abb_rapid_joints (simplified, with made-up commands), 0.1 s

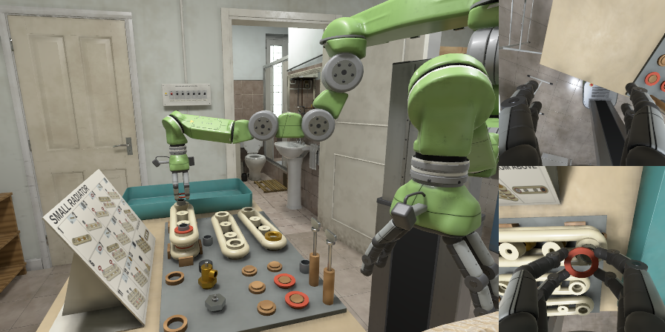R joints 43 24 54 20 138 122 -155, 479 -570 140, -1 2 -100, -35 -94 -1, 36, tips 19 -27 146, 18 26 146, -18 26 146, -18 -27 146. L joints 8 -27 94 50 69 -158 151, 461 251 211, 0 0 -100, 0 -100 0, 126, tips 18 74 147, 18 -74 147, -18 -74 147, -18 74 147. Torso joints 836. Base. Camera 849 405 458, -55 -81 -21, -82 57 -2
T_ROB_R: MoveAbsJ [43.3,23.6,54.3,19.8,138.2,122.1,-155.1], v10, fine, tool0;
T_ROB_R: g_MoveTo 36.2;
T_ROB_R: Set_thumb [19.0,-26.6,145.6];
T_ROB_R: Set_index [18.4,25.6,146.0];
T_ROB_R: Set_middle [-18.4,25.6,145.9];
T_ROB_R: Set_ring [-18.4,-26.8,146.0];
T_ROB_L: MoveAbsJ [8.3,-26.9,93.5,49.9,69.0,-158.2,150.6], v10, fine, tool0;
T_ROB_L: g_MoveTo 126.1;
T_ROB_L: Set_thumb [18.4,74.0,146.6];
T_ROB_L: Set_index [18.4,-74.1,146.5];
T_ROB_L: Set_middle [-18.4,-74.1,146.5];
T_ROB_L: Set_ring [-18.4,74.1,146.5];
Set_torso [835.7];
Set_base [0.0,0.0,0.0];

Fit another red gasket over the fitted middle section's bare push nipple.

T_ROB_R: MoveAbsJ [44.2,25.7,51.1,19.9,139.7,119.2,-154.4], v150, fine, tool0;
T_ROB_R: g_MoveTo 21.7;
T_ROB_R: Set_thumb [18.7,-20.8,144.2];
T_ROB_R: Set_index [18.4,13.7,142.9];
T_ROB_R: Set_middle [-18.4,14.3,142.8];
T_ROB_R: Set_ring [-18.4,-14.0,142.7];
T_ROB_L: MoveAbsJ [8.4,-26.9,93.5,49.9,69.0,-158.2,150.5], v10, fine, tool0;
Set_base [-0.1,-0.2,0.0];
